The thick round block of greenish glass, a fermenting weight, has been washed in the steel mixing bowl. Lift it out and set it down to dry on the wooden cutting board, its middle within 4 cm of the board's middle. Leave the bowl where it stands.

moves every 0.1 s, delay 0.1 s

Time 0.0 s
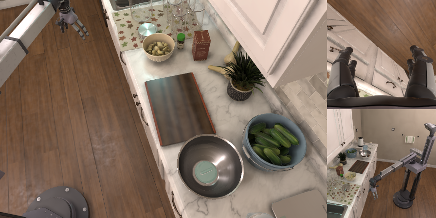C560 R368743523500600500409500541126t518426647i518574647m482574647r482426647e361682499

hold
R503500496503504499500t500506500i500494500m500494500r500506500
R509500489507509498500t500512500i500489500m500489500r500511500
R517498478512516498500t500511500i500489500m500489500r500511500
R524495470518523498500t500509499i500490499m500490499r500510499
R529492464522528498500t500506500i500489500m500489500r500511500
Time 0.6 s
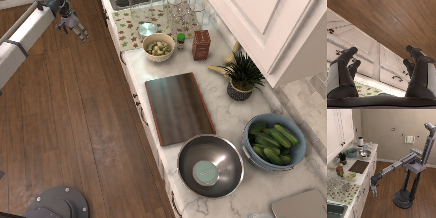C560 R374742516504599515420494559105t518439647i518561647m482561647r482439647e364682482

R533488460524531499500t500505500i500489500m500489500r500511500
R536484457524532500500t500505500i500488500m500488500r500512500
R537481455525533502500t500507500i500489500m500489500r500511500
R538479454525533504500t500508500i500489500m500489500r500511500
R539477454525532506500t500508500i500488500m500488500r500512500
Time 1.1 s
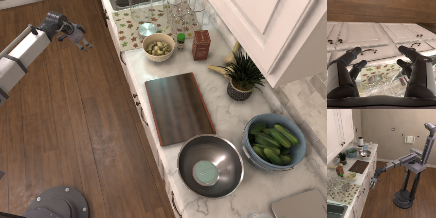C560 R395733492523583551468457585075t518451647i518542647m482542647r482458647e370682442

R541477452525532507500t500509500i500488500m500488500r500512500
R541477452523530508500t500509500i500490500m500490500r500510500
R542479452522529509500t500509500i500495500m500495500r500505500
R541481453521528510500t500511500i500497500m500497500r500503500
R542483452520527510500t500504500i500493499m500493499r500507499
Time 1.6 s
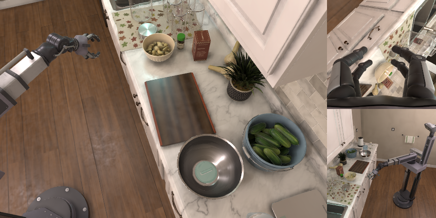C560 R415722471540566563514427567051t518464647i518531647m482531647r482469647e377682411

R543485451519527511500t500514497i500477493m500477493r500523493
R544489451517526512500t500504500i500500499m500500499r500499500
R543493452515525511500i500507501m500507501r500493501
R545495450514526512500i500512503m500512503
R544497450513525512500
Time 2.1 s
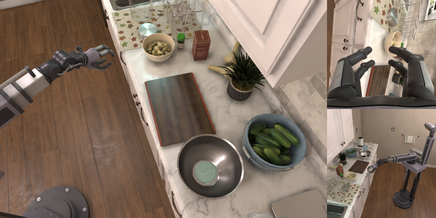C560 R440717442557557559556421523042t518471647i518529646m482529646r482471646e386682390

R544499452512524511500
R544500451512524510500
R544500451511524509500
R544500451512523509500
R545500451512523509500
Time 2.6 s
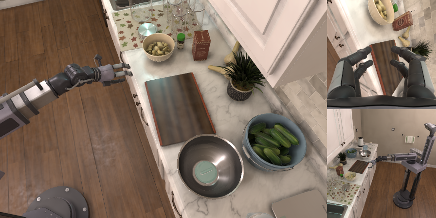C560 R460717419568557546570430484043t518470647i518530646m482530646r482470646e399682375

R545500451513522508500
R544499452513520507500
R544498451513519506500
R544497451514518505500
R545495450515517504500
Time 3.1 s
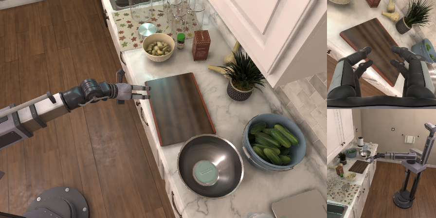C560 R486716391575556535564450441043t518470647i518530646m482530646r482470646e416682360

R544493451516515503500
R545493450516514502500
R544493451515513502500
R544495451515512503500
R545496450515511504500
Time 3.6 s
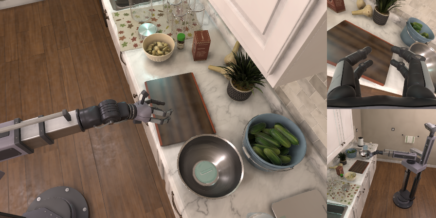C560 R507713368580551532551471419043t518470647i518530646m482530646r482470646e434682341

R545498450514509504500
R544499451512508504500
R545499450511507504500
R544501451510505504500
R545502450508504504500
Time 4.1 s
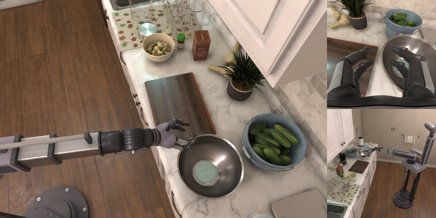C560 R530712342580550533541494409043t518470647i518530646m482530646r482470646e456682319

R542506454504503506500
R537511459500502507500
R529513469498501507500
R520512478497500507500
R511508487
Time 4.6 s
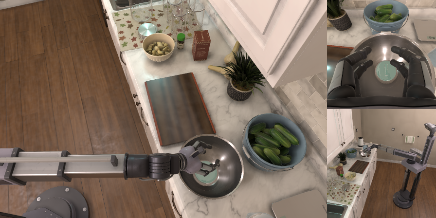C560 R547718323575558531539500408043t518470647i518530646m482530646r482470646e476682303

R505504495499500502500
hold
hold
R500501500499501501500
R501507500498501504500
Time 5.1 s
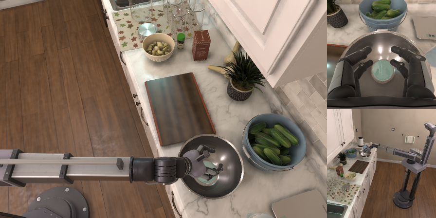C560 R548719322573561530538500407043t518470647i518530646m482530646r482470646e478682303

R502513500497500507500
R503517500496500510500
R503519500495500511500
R503515500496500510500
R502511499497500507500
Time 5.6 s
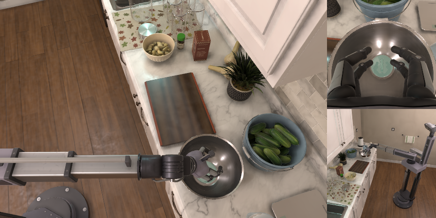C560 R549727321562574526538500408043t518470647i518530646m482530646r482470646e485682305

R501506499498500504500
hold
hold
hold
R500502500
R500508500e500508500
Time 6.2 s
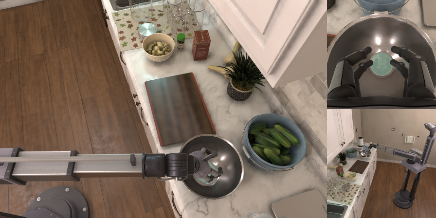C560 R549728321560576525538500408043t518470647i518530646m482530646r482470646e487682306

R500517500e500516500
R500524500e501522500
R500529500e502524501
R500529500e503524501
R500527500e502523501
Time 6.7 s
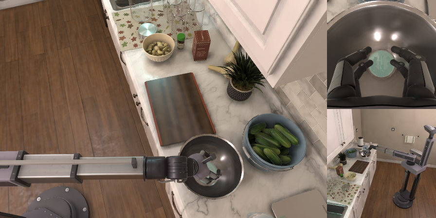C560 R549738321560577524538500408043t518470647i518530646m482530646r482470646e488693306

R500522500e498523499
R500514500e497516499
hold
hold
Rm500498500r500502500
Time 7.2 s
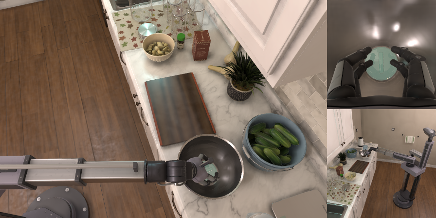C560 R549746321561576525538500408043t518470647i518530646m482530646r482470646e487699306

Rm500492502r500508502
Rm500485497r500515497
Rm500484496r500516496
Rm500484495r500516495
Rm500487496r500513497
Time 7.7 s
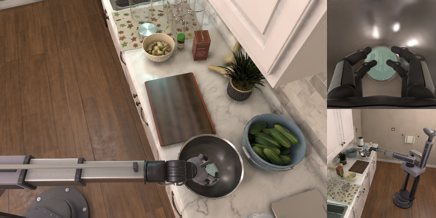C560 R549746321560576525538500408043t518470647i518530646m482515644r482485644e487699306

Rm500487496r500512496
Rm500487495r500514495
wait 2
R500498500
R500493500e500493500
R500485500e500485500
R500476500e499480499
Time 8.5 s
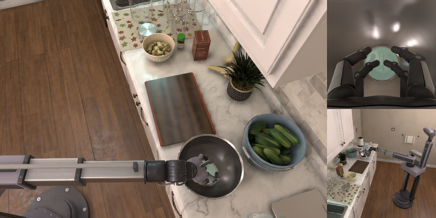C560 R549744321560576525538500408043t518470647i518530646m482512644r482488644e487696306

R500470500e496477499
R500470500e496477499
R499471500e497476499
R499471500e498476499
R499471500e498477499
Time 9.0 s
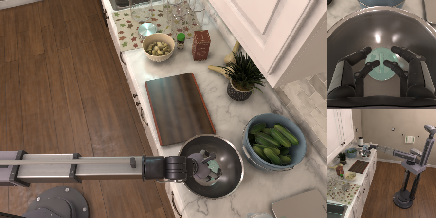C560 R549729321562574525538500408043t518470647i518530646m482512644r482488644e486684305

R500472500e499477500
R500474500e501477500
R500480500e503477501
R499487500e503485501
Re501495501
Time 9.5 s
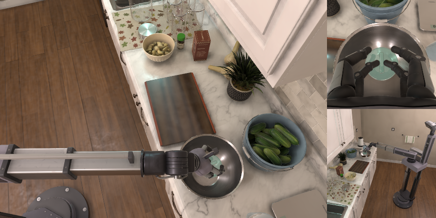C560 R549719321561576525538500408043t518470647i518530646m482512644r482488644e487672306

hold
hold
hold
R500499500500500499500
R499493500502500496500
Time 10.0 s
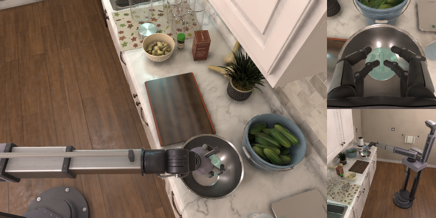C560 R549719321561575525538500408043t518470647i518530646m482512644r482488644e487672306

R496486503504500491500
R492478511506500486500
R488473521507500484500
R484475534506500486500
R481480546505500489500
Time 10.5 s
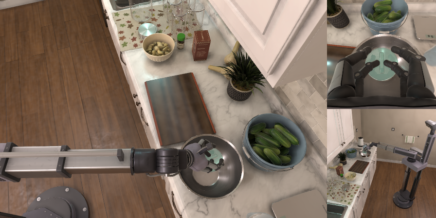C560 R546709327574560530538500407043t518470647i518530646m482512644r482488644e474672310

R481488553503500494500
R482495556501500497500
R482499556
R482500555
R481500555
